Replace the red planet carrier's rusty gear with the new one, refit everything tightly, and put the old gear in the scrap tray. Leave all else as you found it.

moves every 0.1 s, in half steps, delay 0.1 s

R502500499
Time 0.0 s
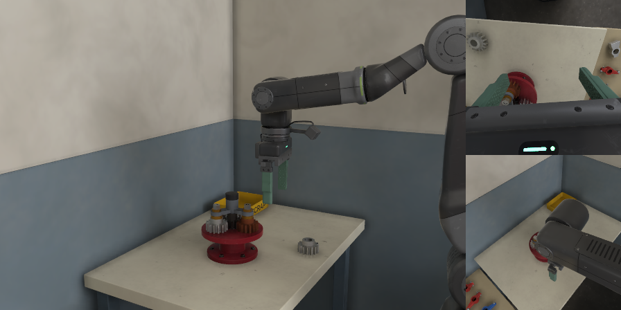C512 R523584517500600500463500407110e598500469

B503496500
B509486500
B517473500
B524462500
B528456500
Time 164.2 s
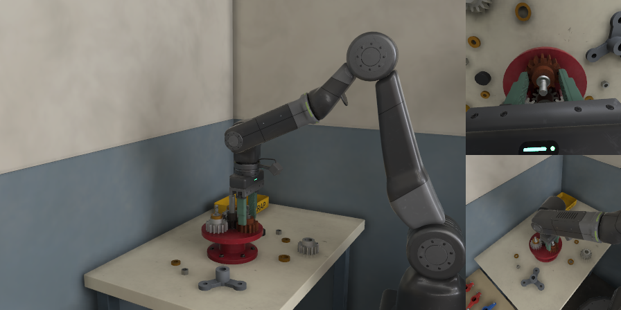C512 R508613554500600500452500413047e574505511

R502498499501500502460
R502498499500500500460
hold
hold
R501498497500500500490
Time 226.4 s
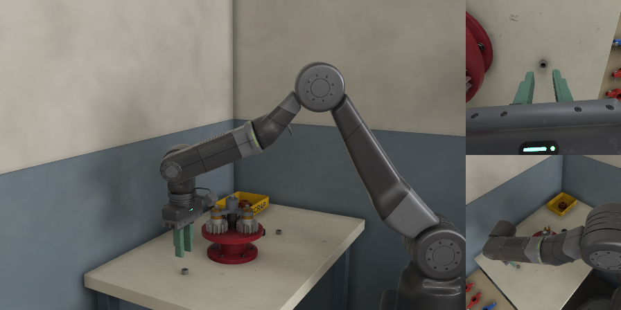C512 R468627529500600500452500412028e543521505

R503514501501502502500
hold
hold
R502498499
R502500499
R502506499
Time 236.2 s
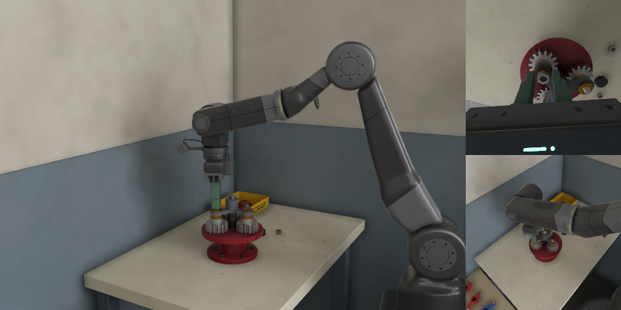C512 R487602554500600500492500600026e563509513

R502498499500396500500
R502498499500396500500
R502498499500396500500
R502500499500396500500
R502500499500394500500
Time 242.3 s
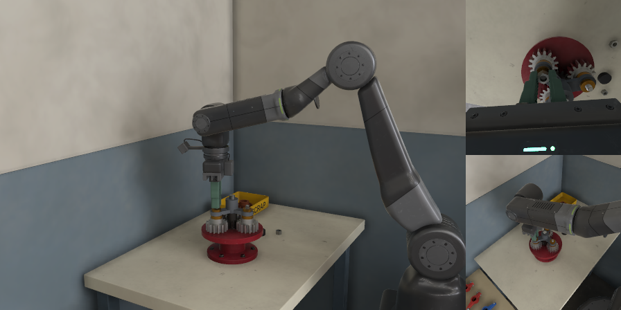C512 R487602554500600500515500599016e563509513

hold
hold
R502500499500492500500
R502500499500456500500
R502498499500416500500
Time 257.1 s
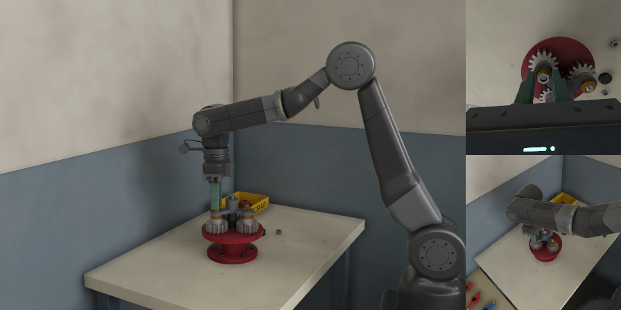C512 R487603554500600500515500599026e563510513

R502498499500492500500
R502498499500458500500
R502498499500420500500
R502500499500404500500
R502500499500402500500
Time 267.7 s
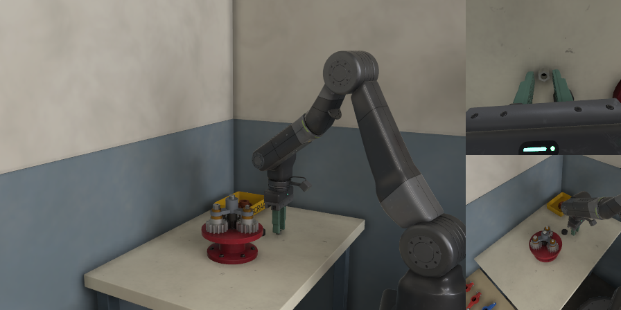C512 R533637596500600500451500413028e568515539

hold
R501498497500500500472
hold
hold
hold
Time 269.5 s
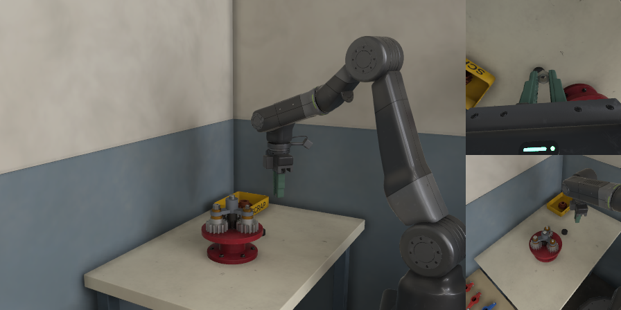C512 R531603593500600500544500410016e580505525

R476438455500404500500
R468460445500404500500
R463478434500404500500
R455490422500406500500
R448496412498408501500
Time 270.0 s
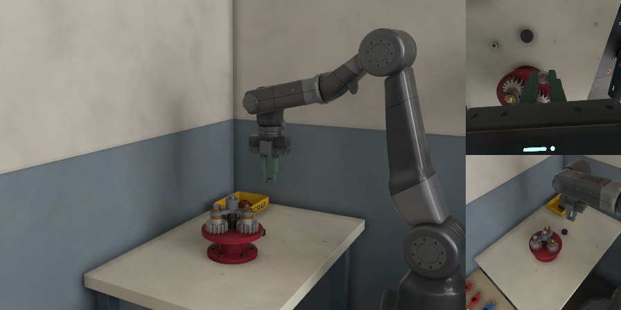C512 R520593574500600500599500490016e583503515

R446500406498410501500
R449504409499414503500
R456516426499416503500
R468528445500420500500
R482530470500442500500
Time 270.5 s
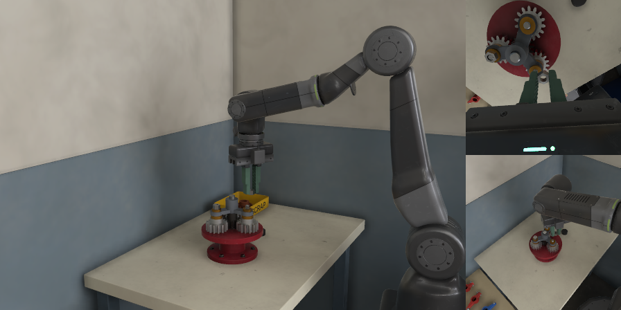C512 R509596555500600500580500560016e581502509

R495522489498468501500
R501510497498488501500
hold
R502500499
hold
hold
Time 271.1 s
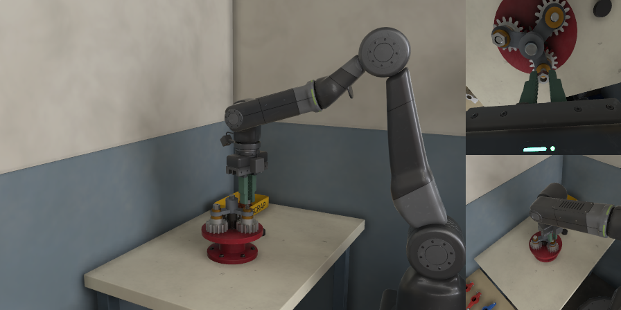C512 R508600554500600500571500570016e579503509

hold
R502500499
R502502499501498502500
R502506499
R502506499
R502508499
R502506499
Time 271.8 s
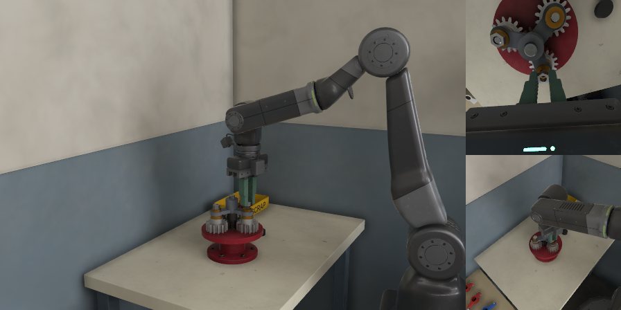C512 R508601554499600500570501571016e579503509

R502504499
hold
hold
R502502499500546500500
R502502499500592500500
R502502499500606500500
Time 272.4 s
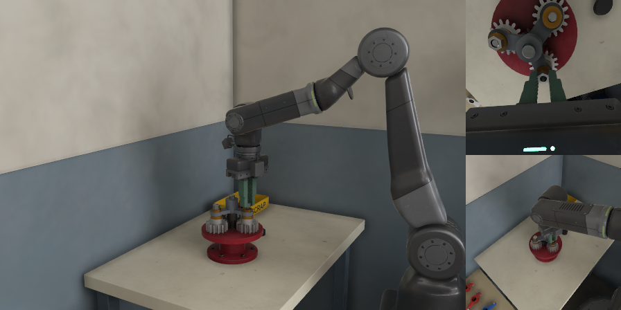C512 R508602554499600500585501552016e579503509

R502502499500606500500
R502502499500608500500
R502502499500608500500
R502502499500608500500
R502502499500608500500
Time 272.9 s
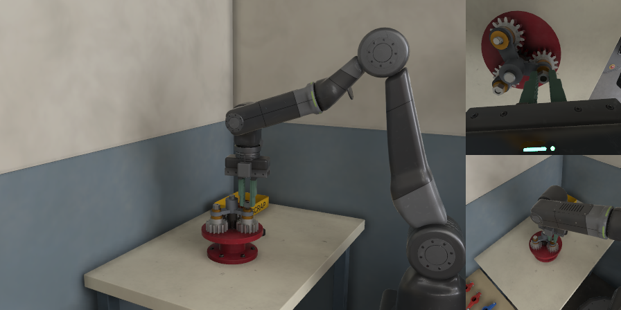C512 R508602554500600500589501455016e579503509

R502502499500608500500
R502502499500608500500
R502502499500608500500
R502502499500608500500
R502502499500608500500
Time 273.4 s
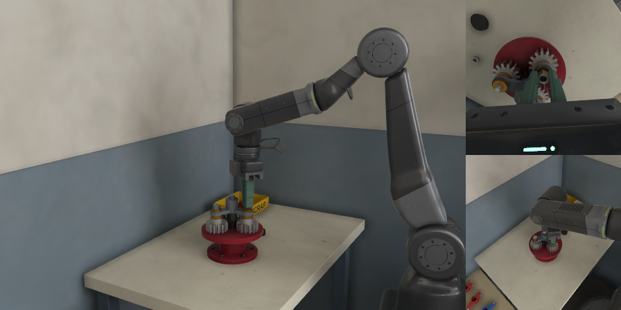C512 R508602554500600500498500400016e579503509

R502502499500608500500
R502502499501608502500
R502502499501608502500
R502502499500606500500
R502502499500606500500
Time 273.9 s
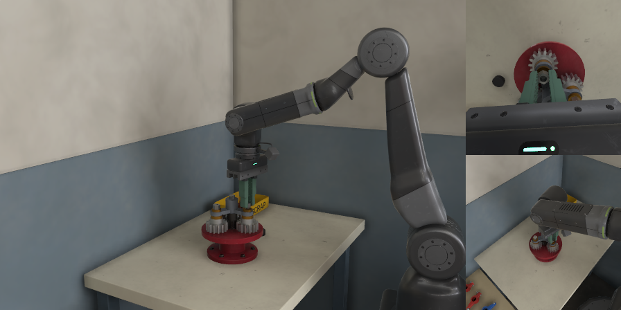C512 R508602554500600500414500449016e579503509

R502502499500608500500
R502502499500608500500
R502502499500608500500
R502502499500608500500
R502502499501608502500
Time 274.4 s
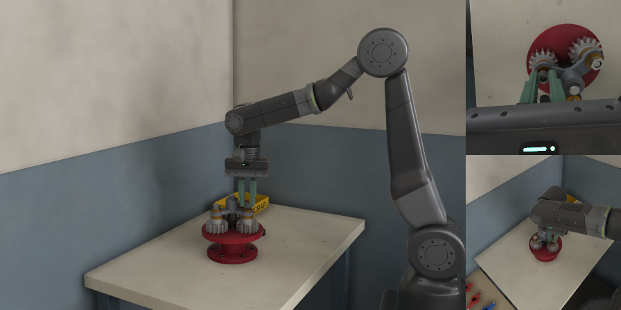C512 R508602554500600500408500538016e578503509

R502502499501608502500
R502502499500608500500
R502502499500608500500
R502502499500608500500
R502502499500600500500
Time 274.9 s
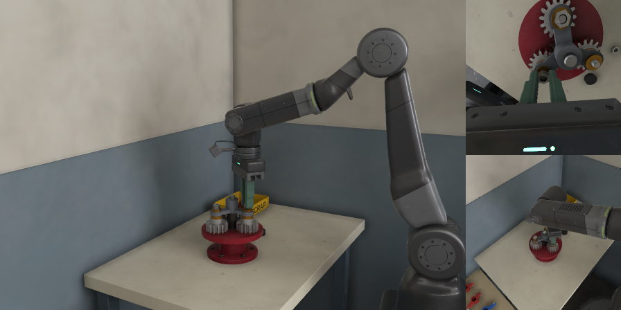C512 R508602554500600500495500600016e578503509

R502502499500562500500
R502502499500522500500
hold
hold
R502498499
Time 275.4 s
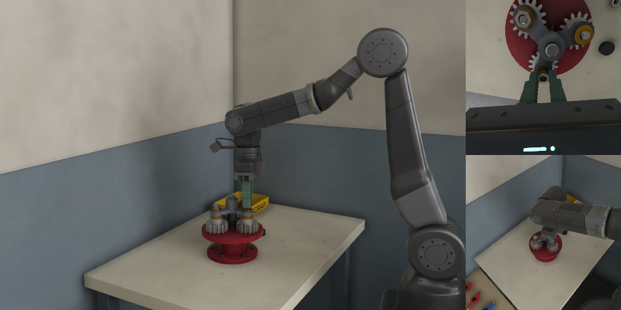C512 R508602554500600500522500598016e578503509

hold
hold
hold
R502500499500500500510
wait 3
R502498499500484500500
R501498497500444500500
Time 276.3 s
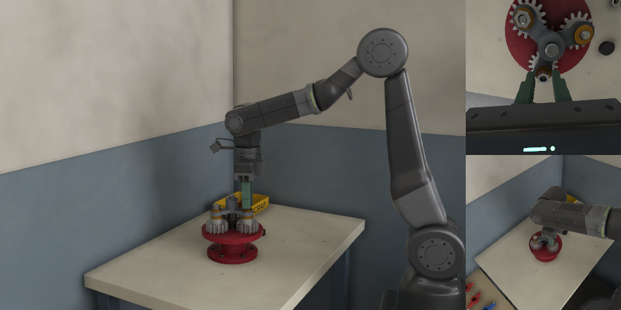C512 R508602554500600500517500599026e578503509

R501498497500410500500
R502498499500396500500
R502498499500394500500
R502500499500396500500
R502500499500396500500
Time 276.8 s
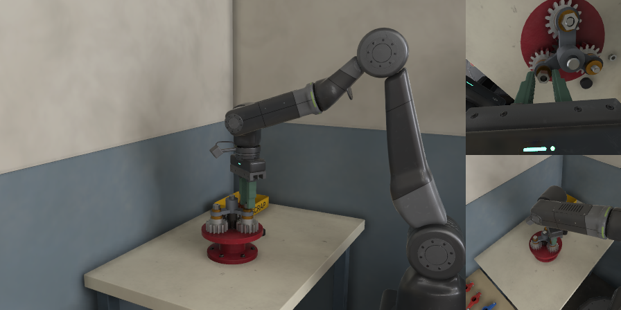C512 R508602554500600500437500578026e579503509

R502498499500396500500
R502498499500396500500
R502500499500394500500
R500500500500394500500
R500498500500396500500
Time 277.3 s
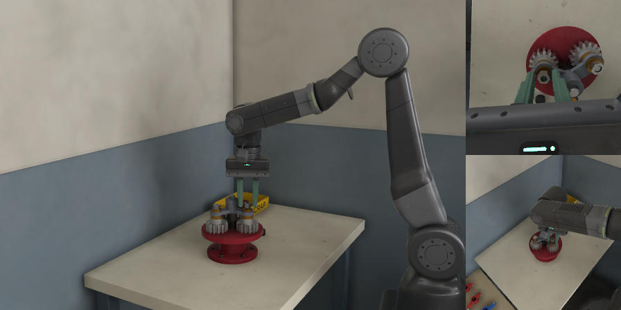C512 R508602554500600500402500479026e579503509

R502498499500396500500
R502498499500396500500
R502500499500396500500
R501500497500396500500
R501500497500396500500
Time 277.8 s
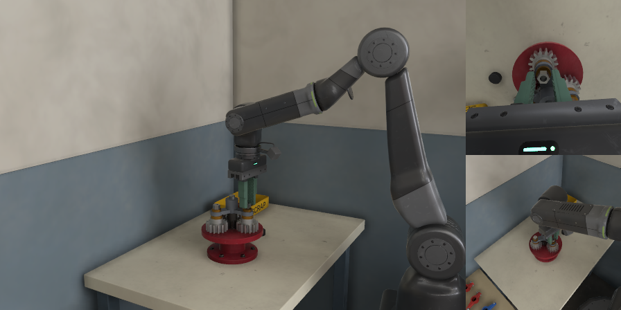C512 R508602554499600500456500410026e579503509

R502498499500394500500
R502498499502394499500
R502498499502396499500
R502500499500396500500
R500500500500396500500
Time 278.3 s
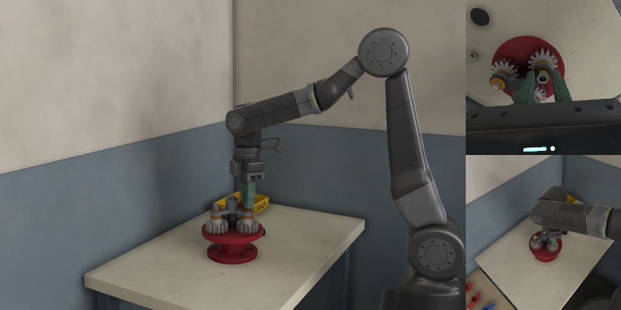C512 R508602554500600500553500415026e579503509

R500498500500396500500
R502498499500394500500
R502500499500394500500
R502500499500396500500
R502498499500412500474
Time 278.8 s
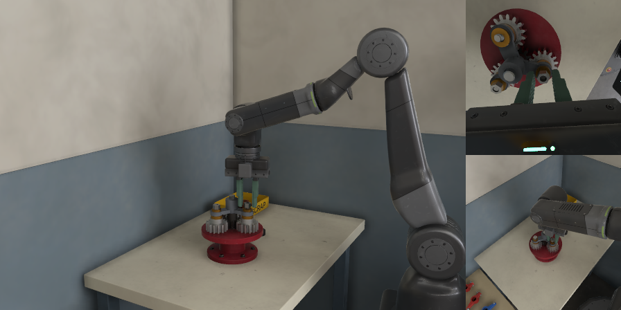C512 R508602554500600500600500499026e578503509

R502498499500454500500
hold
hold
hold
hold
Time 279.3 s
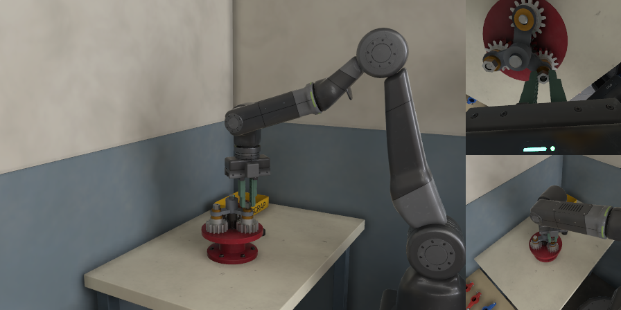C512 R508602554500600500596500529016e578503509

R502498499500516500500
R502498499500556500500
R502498499500590500500
R502498499500604500500
R502498499500606500500
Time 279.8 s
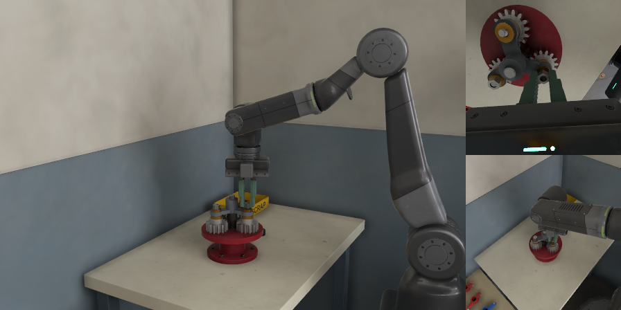C512 R508602554500600500596500471016e578503509

R502498499502604499500
R502498499502604499500
R502498499500604500500
R502498499500604500500
R502498499500606500500
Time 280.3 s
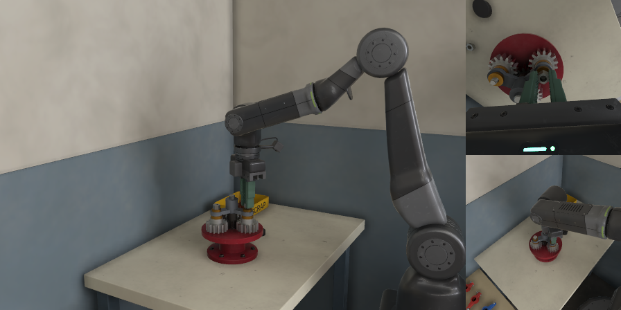C512 R508602554500600500527500404016e578503509

R502498499500606500500
R502498499500604500500
R502498499500604500500
R502498499500606500500
R502498499500604500500
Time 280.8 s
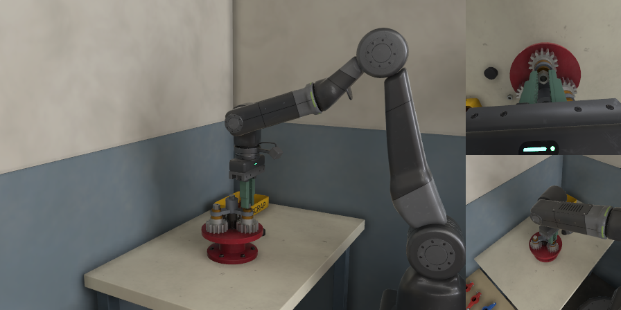C512 R508602554500600500432500426016e578503509

R502498499500604500500
R501500497500606500500
R501500497500606500500
R502498499500604500500
R502500499500604500500
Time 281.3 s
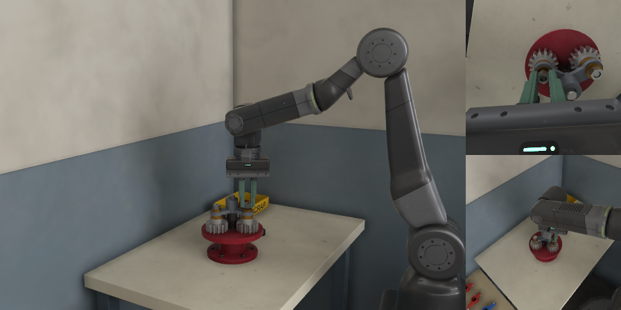C512 R508602554500600500402500518016e578503509

R502500499500604500500
R502500499500604500500
R501500497500606500500
R501500497500606500500
R501498497500604500500
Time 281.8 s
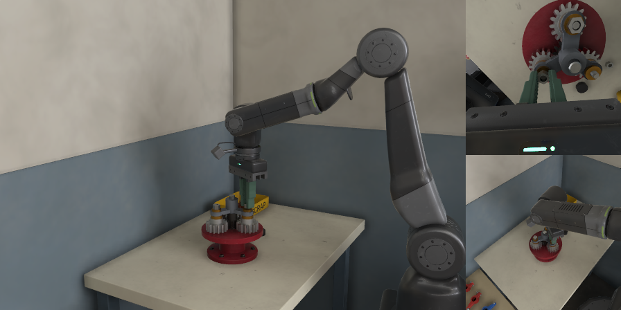C512 R508602554500600500463500593016e578503509

R502498499500604500500
R502498499500588500500
R502498499500546500500
R502498499500514500500
hold
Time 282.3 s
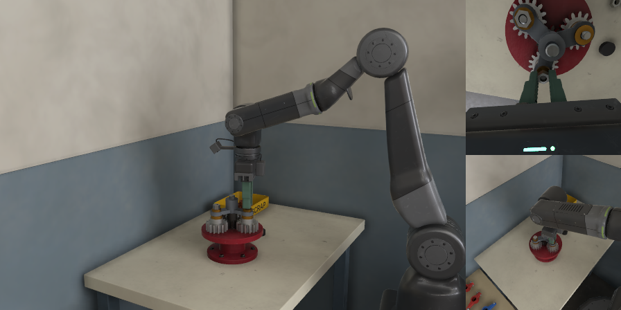C512 R508602554500600500523500597016e578503509

hold
R501498497500498500510
hold
R502498499500500500500
hold
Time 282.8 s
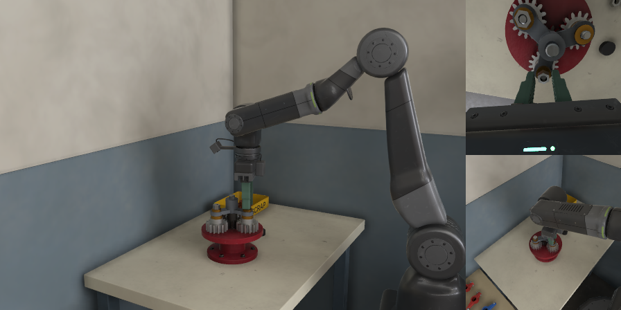C512 R508602554500600500522500597026e578503509

R502500499500484500500
R501500497500442500500
R501500497500408500500
R502498499500398500500
R502498499500396500500
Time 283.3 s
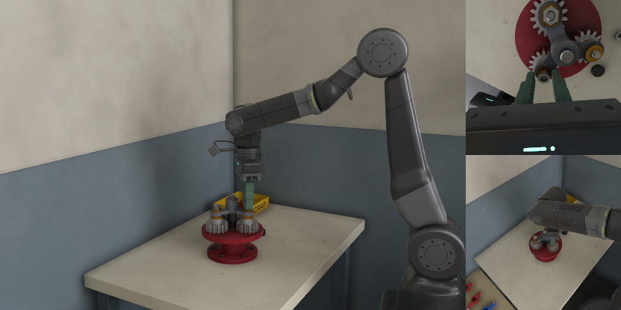C512 R508602554500600500464500593026e578503509

R502498499500394500500
R502500499500394500500
R500500500500396500500
R500498500500396500500
R502498499500396500500
